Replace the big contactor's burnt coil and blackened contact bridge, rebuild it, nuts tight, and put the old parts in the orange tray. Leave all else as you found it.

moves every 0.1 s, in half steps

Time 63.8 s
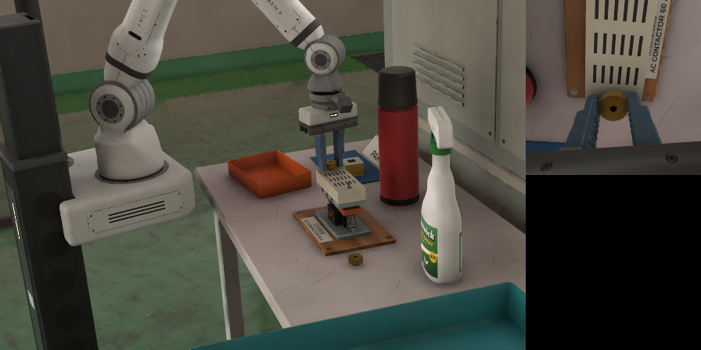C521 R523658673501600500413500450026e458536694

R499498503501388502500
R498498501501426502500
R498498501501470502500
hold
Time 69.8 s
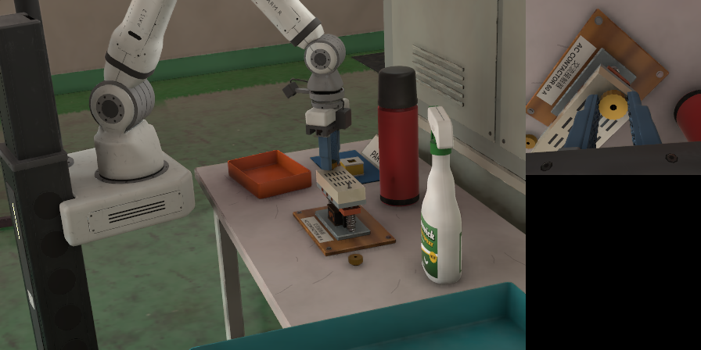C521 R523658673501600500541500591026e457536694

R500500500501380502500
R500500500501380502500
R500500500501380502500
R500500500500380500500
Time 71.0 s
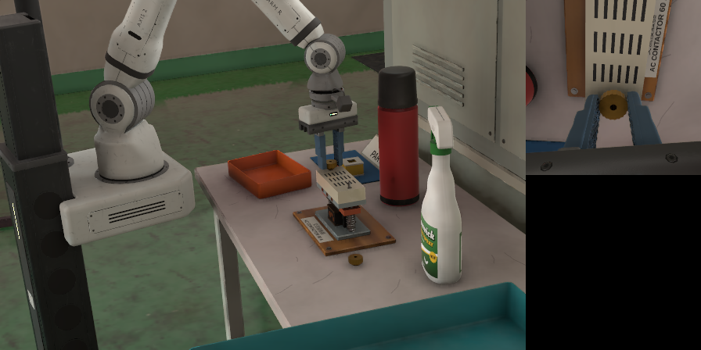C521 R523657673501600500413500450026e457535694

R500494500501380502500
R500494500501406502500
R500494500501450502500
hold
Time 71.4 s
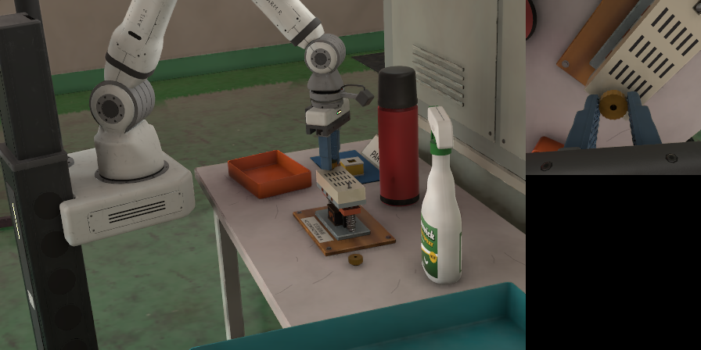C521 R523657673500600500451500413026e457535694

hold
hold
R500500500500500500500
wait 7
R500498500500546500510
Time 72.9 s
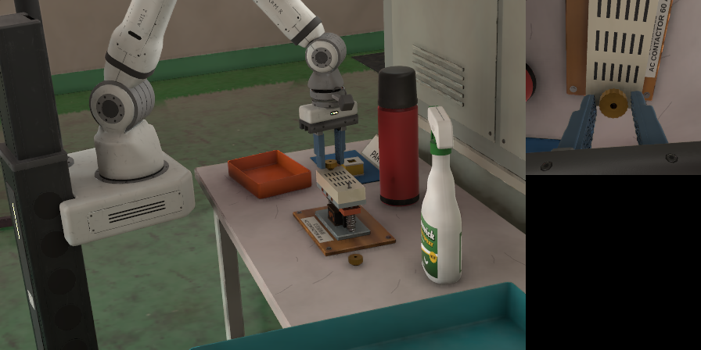C521 R523657673500600500406500467033e457535694

R500500500500620500500
R500500500500620500500
R500500500498620501500
R500500500498618501500
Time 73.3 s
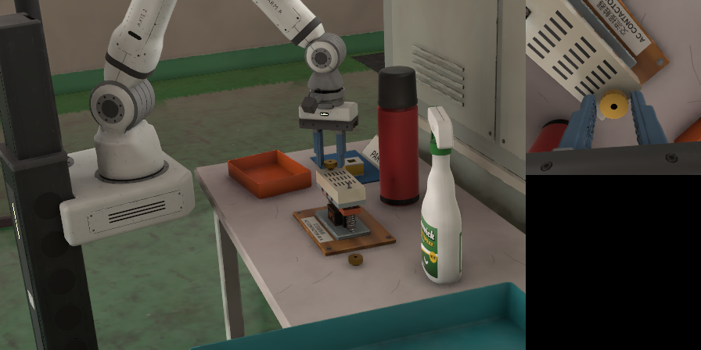C521 R523657673500600500412500548033e457535694

R501500502500618500500
R500500500500620500500
R499500498500620500500
R500500500498620501500
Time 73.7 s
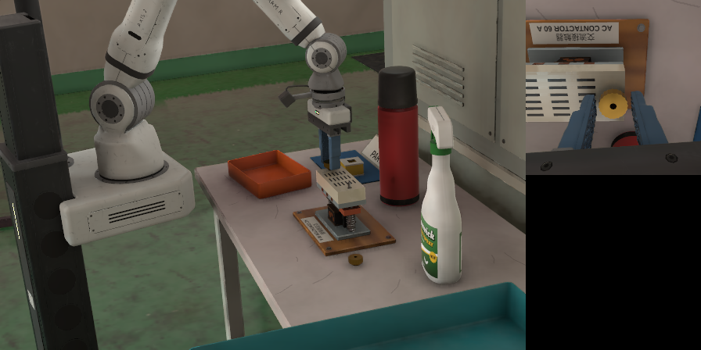C521 R523657673500600500477500597033e457536694

R500500500497620499500
R500500500499620498500
R500500500500620500500
R500500500500620500500
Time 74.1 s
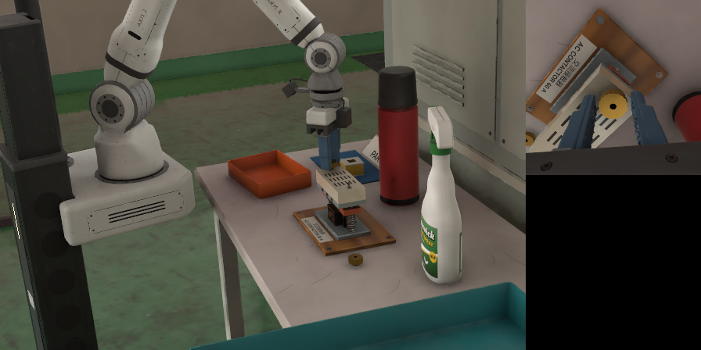C521 R523657673500600500557500582033e457535694

R500500500500620500500
R498500501500618500500
R500500500500618500500
R500500500498620501500
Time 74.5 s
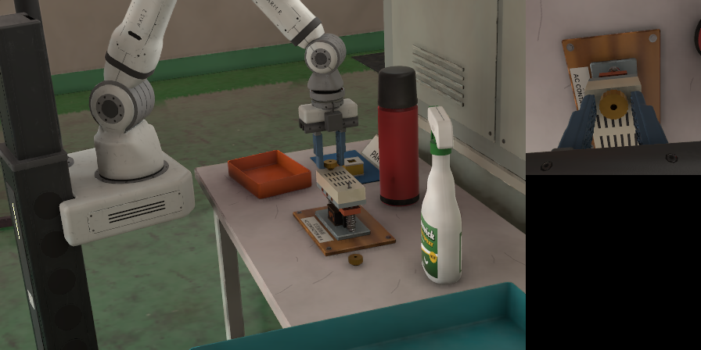C521 R523657673500600501599500514033e457536693

R500500500497620499500
R500500500499620498500
R500500500499620498500
R500500500500620500500
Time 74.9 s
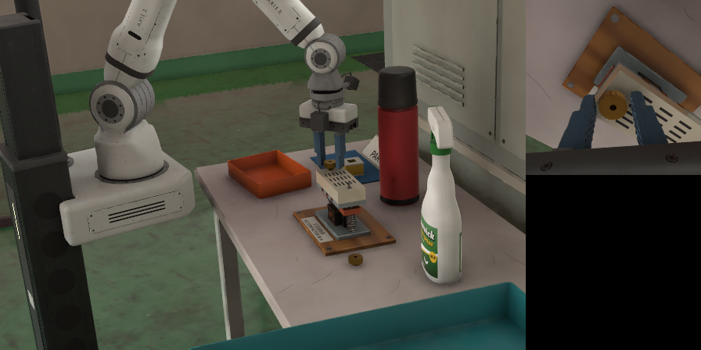C521 R523657673501600500576500435033e457535694

R500500500500620500500
R500500500500620500500
R500500500500612500500
R500500500500572500500
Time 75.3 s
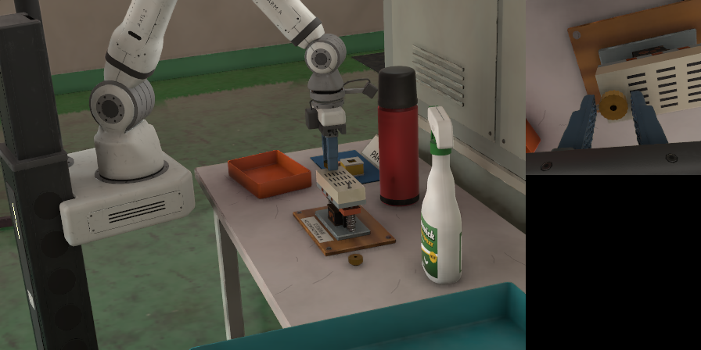C521 R523657673500600500504500400033e457536694

R500500500498530501500
hold
hold
R500500500500498500487
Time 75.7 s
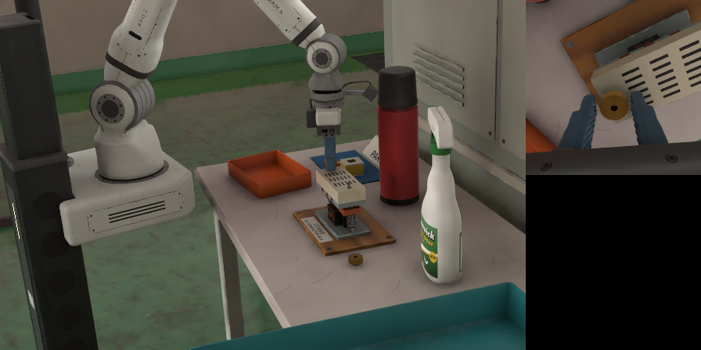C521 R523658673500600500491500400033e458536694

hold
hold
hold
hold
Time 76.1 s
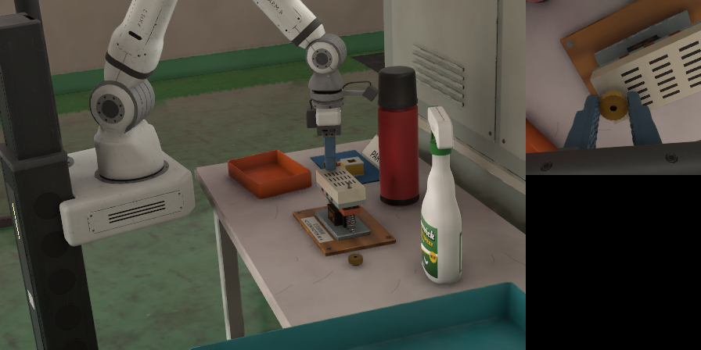C521 R523658673500600500491500400026e458536694

hold
R498500501500494500492
R498500501502454499500
R498500501502410499500
R500500500502386499500
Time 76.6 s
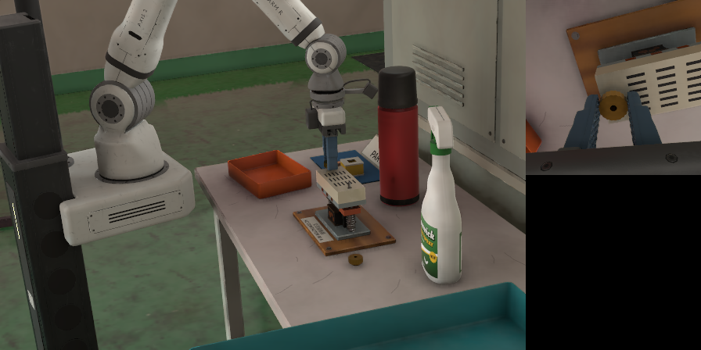C521 R523658673500600500522500402026e457536694

R500500500503382501500
R500500500503380501500
R500500500503380501500
R500500500501380502500
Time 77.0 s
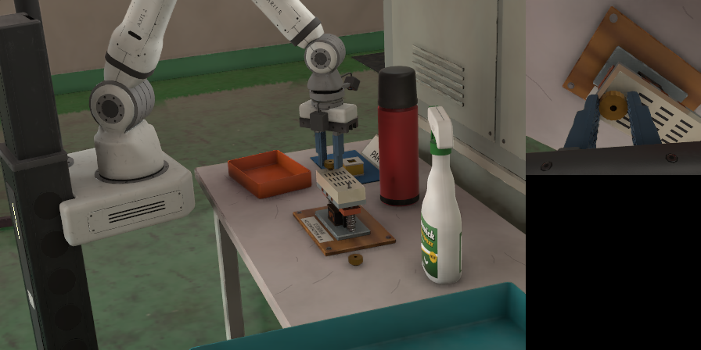C521 R523658673501600499587499450026e457535694

R500500500501380502500
R500498500501380502500
R500498500501380502500
R500498500502380504500
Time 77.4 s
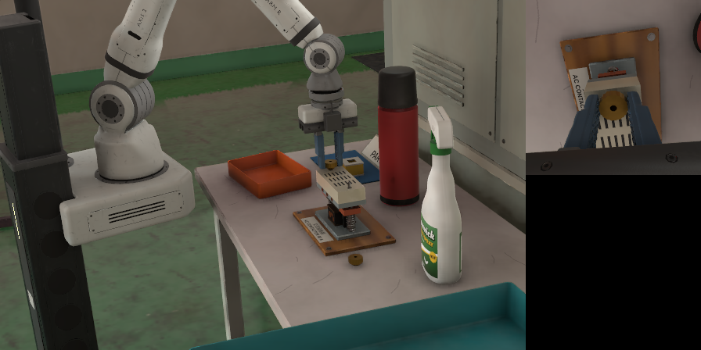C521 R523657673501600500595499531026e457535694

R500498500501380502500
R502498499501382502500
R502498499499380503500
R502498499500380500500
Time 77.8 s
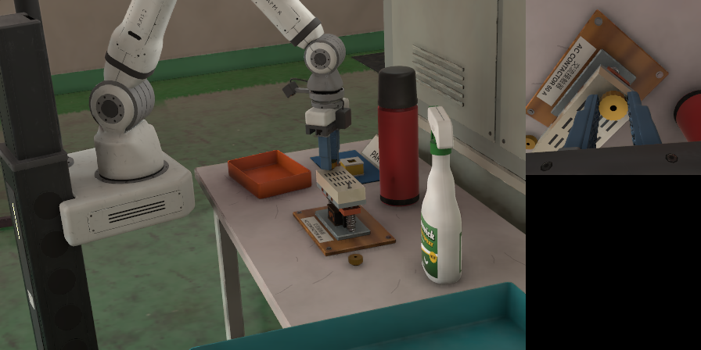C521 R522657673500600501541499591026e457536693

R502498499500380500500
R502498499500380500500
R503498501500380500500
R503498501500380500500
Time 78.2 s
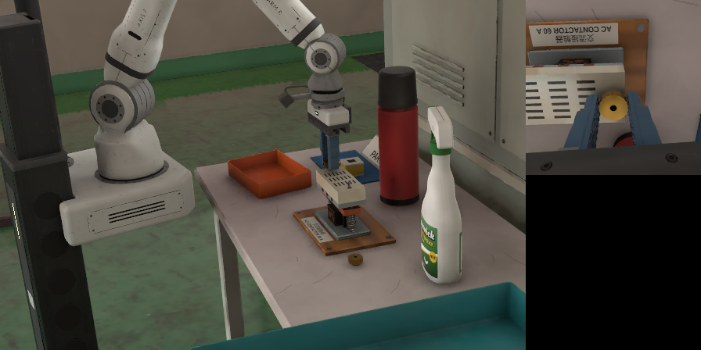C521 R522657673500600500459500591026e457536694

R501498502500380500500
R501498502500380500500
R501498502501380502500
R501498502501380502500
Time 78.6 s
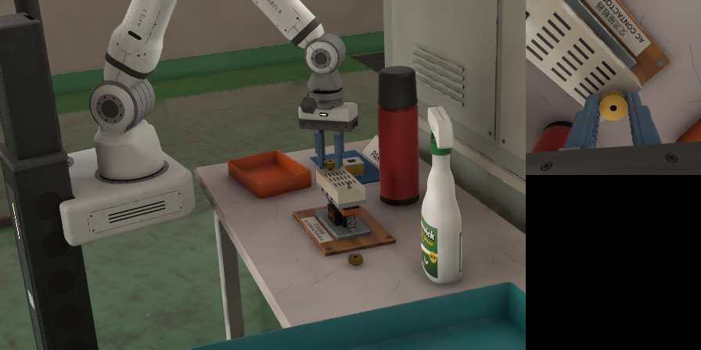C521 R523657673500600500405500530026e457535694

R501496502501382502500
R501496502501382502500
R501496502501380502500
R501494502501380502500
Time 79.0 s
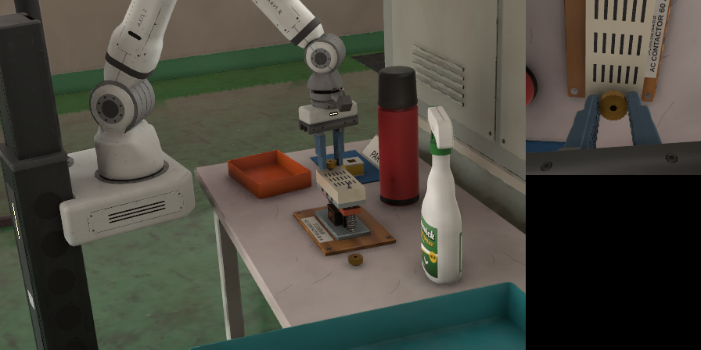C521 R523657673501600499413500450026e457535694

R499494503501388502500
R498496501501426502500
hold
hold
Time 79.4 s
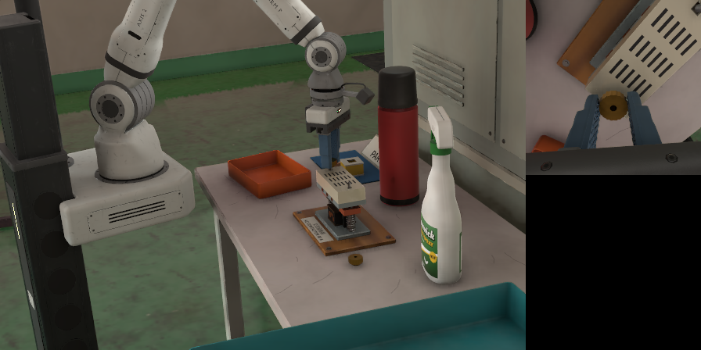C521 R523657673500600500451500413026e457535694

R500500500500500500500
hold
R500496500
R500480500
R501466506500502500500
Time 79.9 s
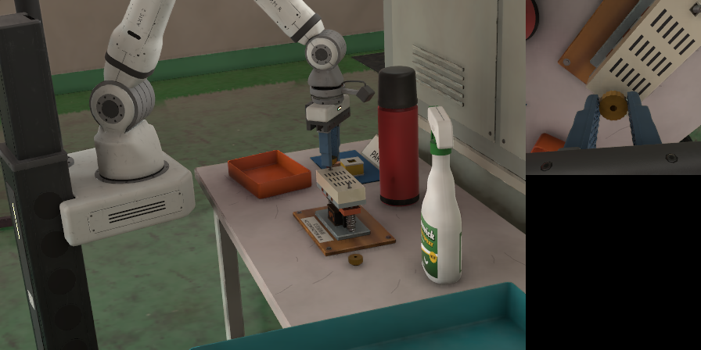C521 R523654673500600500451500413026e456535694

R502474538500512500500
R505498571500524500500
R508534589500530500500
R508562589500530500500
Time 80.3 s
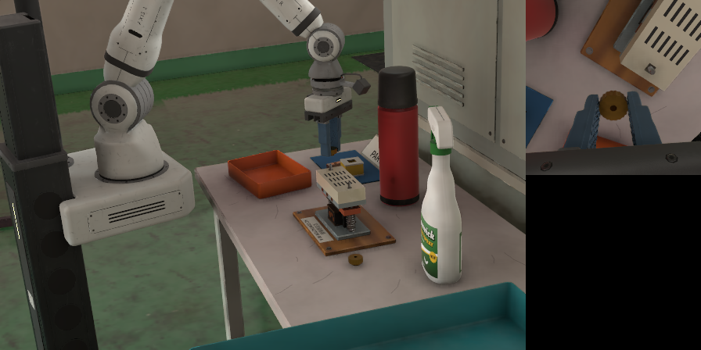C521 R524656687500600499438500422026e456534699

R507586579500530500500
R505596568500530500500
R503600551502530499500
R502596533502528499500
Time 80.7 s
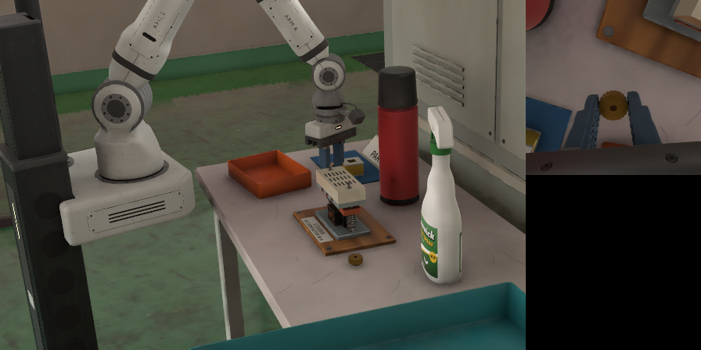C521 R525676700500600500423500437026e468541703

R501574515502520499500
R499550507500510500500
R499522503499504498500
R498508501
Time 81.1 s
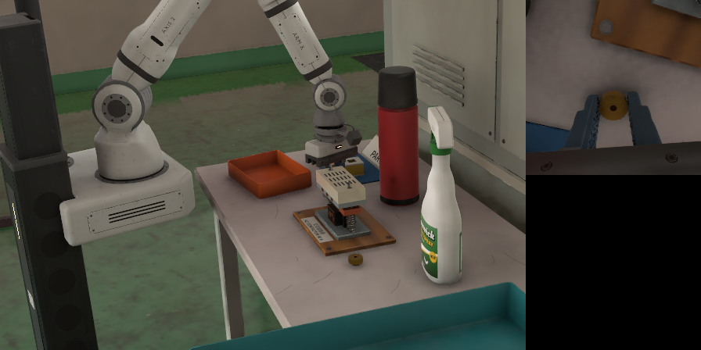C521 R525685701500600500418500442026e477547704

hold
hold
R502500499
R500504500
R500510500
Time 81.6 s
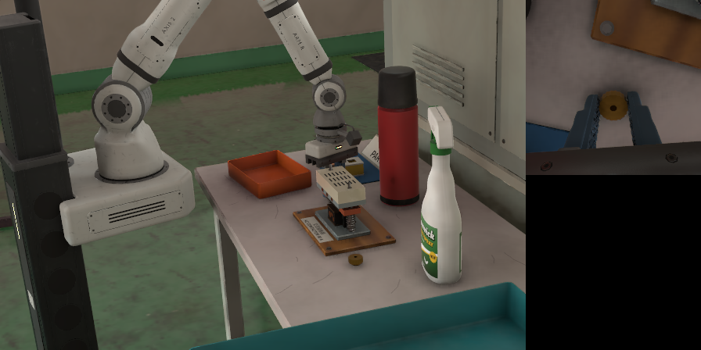C521 R525686701500600500418500442026e477547704

R499512498
R500510500
R500500500
hold
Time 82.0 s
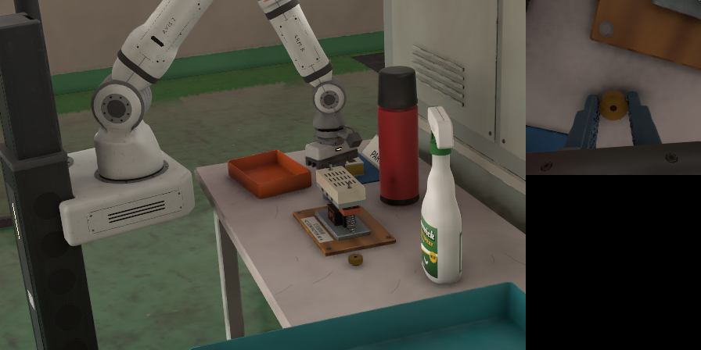C521 R525686701500600500418500442026e478548704

hold
hold
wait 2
R499500498500500500510
R499500498500500500509
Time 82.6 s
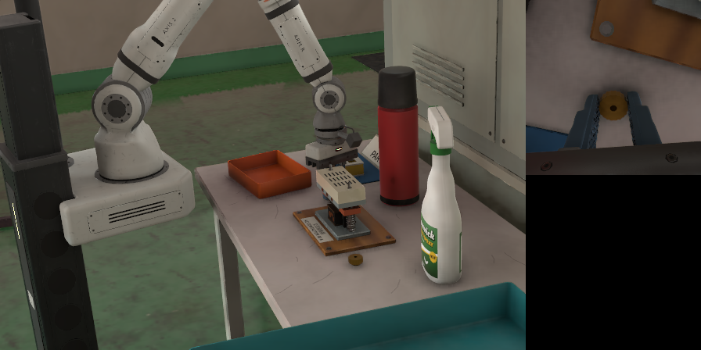C521 R525686701500600500418500442026e478548704

hold
hold
hold
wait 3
R500478500500502500534
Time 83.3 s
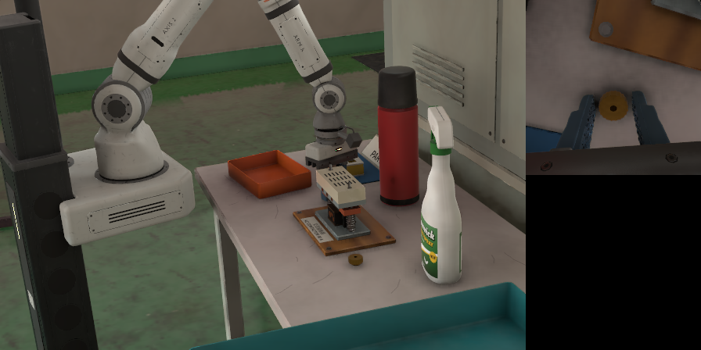C521 R525686701500600500418500442035e478548704

R500454500500504500500
R500424491500510500500
R498406480500516500500
R502398462500522500500
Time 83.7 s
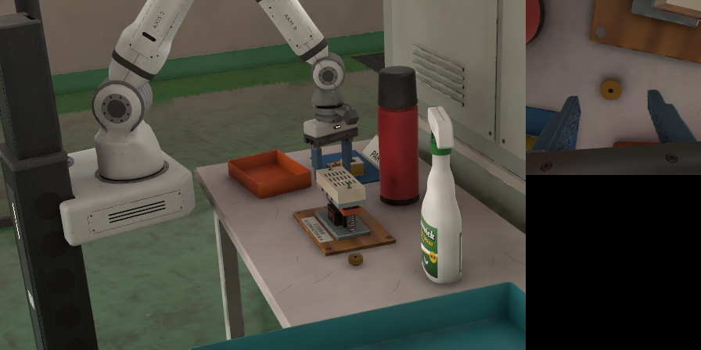C521 R525670698500600500414500449069e468541703

R501402444500522500500
R502416426501522502500
R502430412501522502500
R502448401500522500500
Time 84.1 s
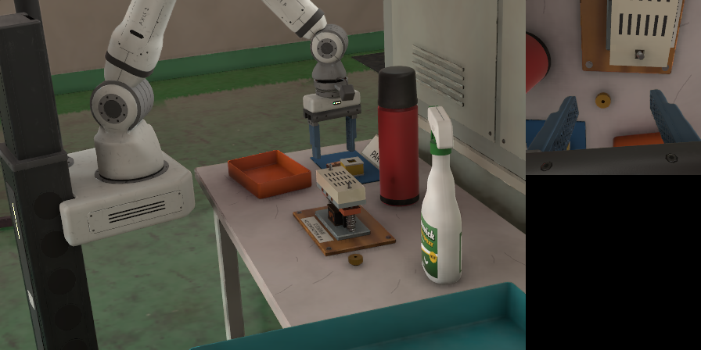C521 R525654683500600501407500464069e457535699

R503464393498522501500
R504488391498518501500
R505512397498512501500
R501542431
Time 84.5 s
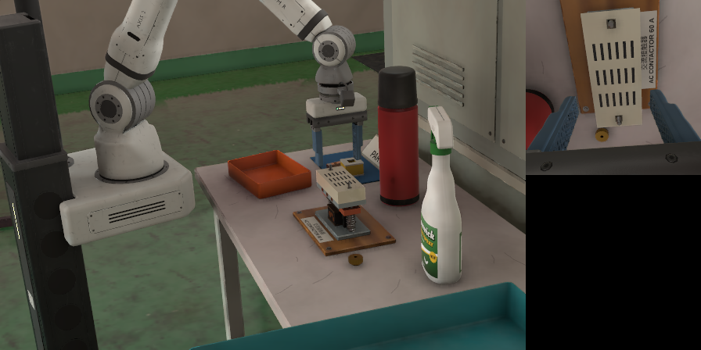C521 R526653661500600500403500474069e458536690

R500564470
R500560496
R501540502
R500518500
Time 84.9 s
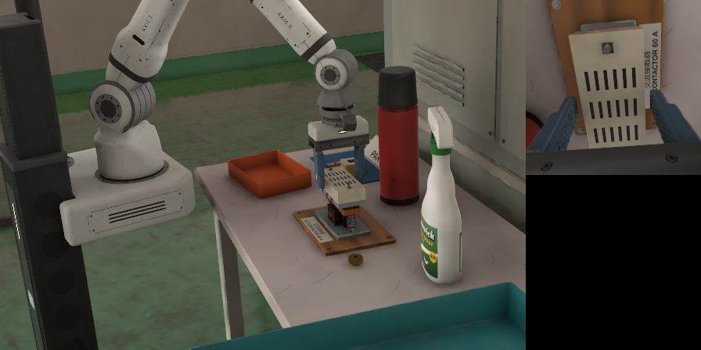C521 R526663660500600500403500474069e464540686

hold
hold
hold
R498500501500500500479
hold
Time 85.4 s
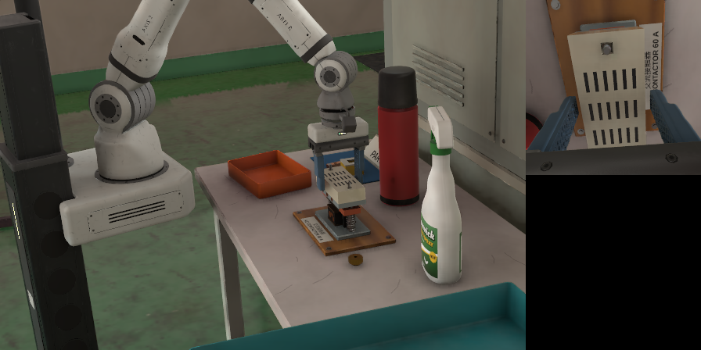C521 R526663660500600500403500474066e464541686

hold
hold
hold
hold
R500484500
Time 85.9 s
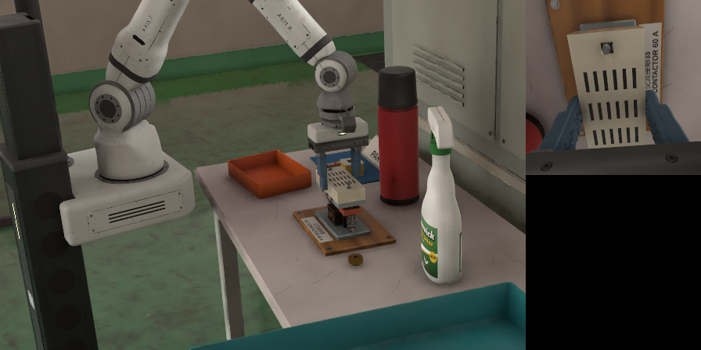C521 R526663660500600500403499474056e464541686

R500468500
R500456500
R501452497
R501448490
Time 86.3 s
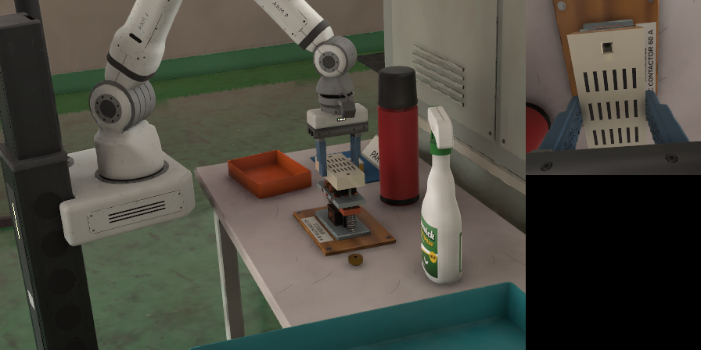C521 R526655660500600500403500474056e460538688

R501444477
R501458440
R502480403
R503502382
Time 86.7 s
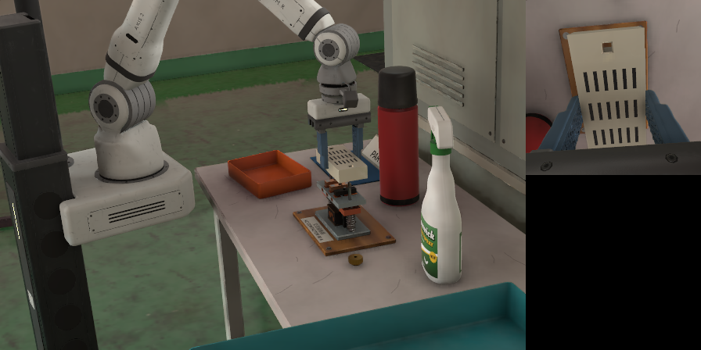C521 R526648646500600500403500474056e458538684

R503510380
R502516383
R502524383
R502532383
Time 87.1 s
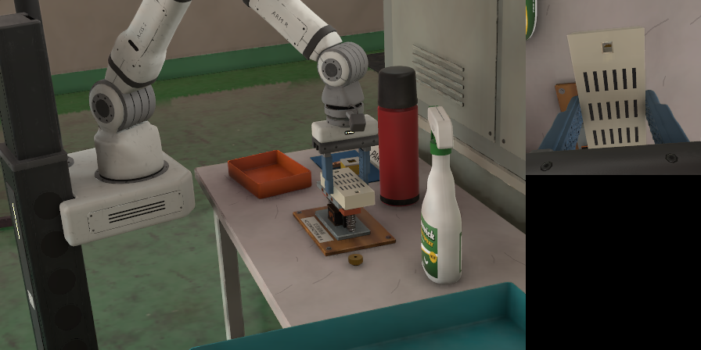C521 R527652621500600500403500474056e462545672

R501538385500500500500
R501544390
R501552394
R502564403
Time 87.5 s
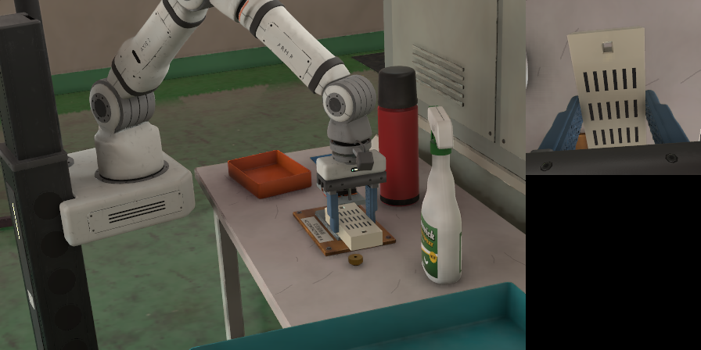C521 R527662599499600500403500474056e467557657

R501576410
R503588430
R503590451
R502572474
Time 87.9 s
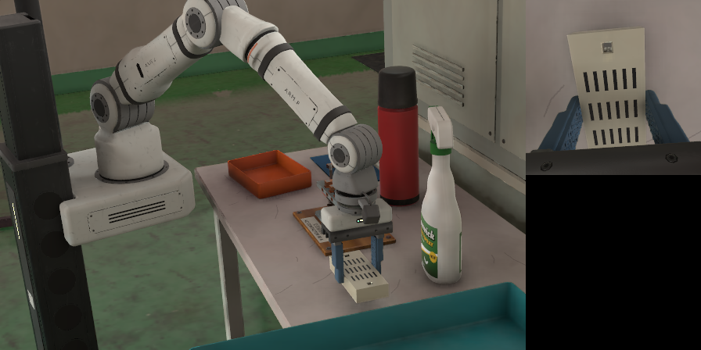C521 R527679586499600500403499474056e472572645

R501548490
R500524500
hold
hold
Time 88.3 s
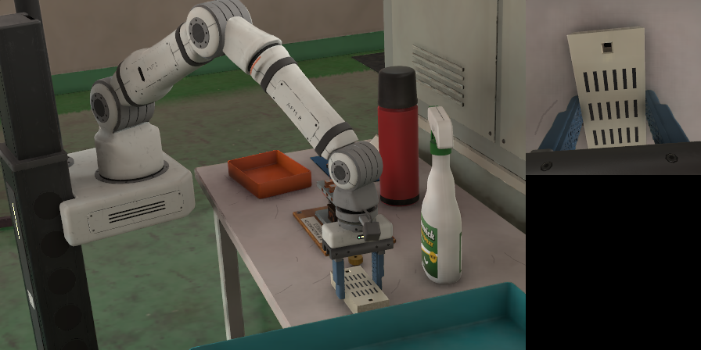C521 R527684585500600500403500474056e473576643

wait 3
R500502500
R500506500
R500510500
R500510500
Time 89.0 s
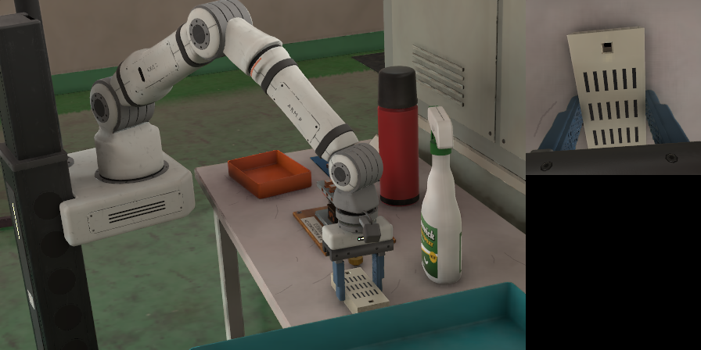C521 R527685585500600499403500474056e473577643

R500498500
hold
R500498500
hold
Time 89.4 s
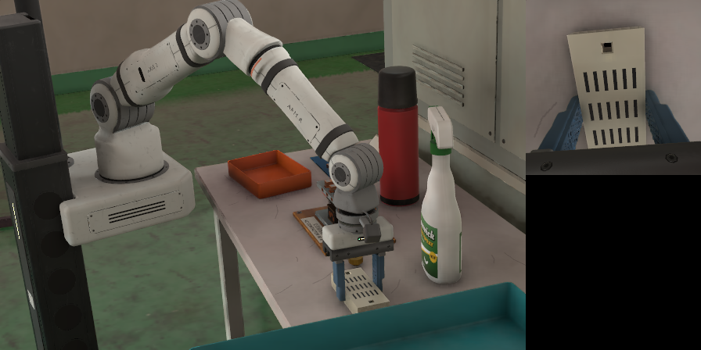C521 R527685585500600500403500474056e473577643

hold
hold
R500500500500500500510
R501500502500500500509
